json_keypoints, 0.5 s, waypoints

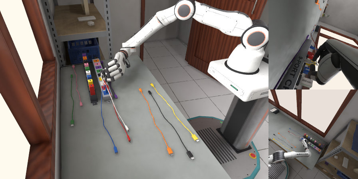R 792 -251 72, 94 14 -29, -12 99 8, 2, tips 25 49 155, 26 84 157, 9 62 105, -14 57 94, -31 55 85. Base. Camera 881 637 651, -25 -76 -61, -95 31 0
{"arm": {"points": [678.9, -267.9, 107.1, 793.7, -261.9, 70.9, 790.9, -239.7, 72.7], "thumb": [24.8, 49.2, 154.8], "index": [25.6, 84.4, 157.0], "middle": [8.8, 61.5, 105.3], "ring": [-14.1, 56.9, 93.9], "little": [-30.7, 54.9, 84.9]}, "base": [0.0, 0.0, 0.000]}

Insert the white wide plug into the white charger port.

{"arm": {"points": [644.7, -250.8, 125.3, 755.1, -245.1, 77.7, 752.9, -225.3, 79.2], "thumb": [24.2, 53.4, 153.3], "index": [26.1, 79.4, 155.1], "middle": [8.7, 61.6, 104.5], "ring": [-14.1, 56.9, 93.0], "little": [-30.1, 55.4, 84.0]}, "base": [-0.1, -0.1, 0.000]}
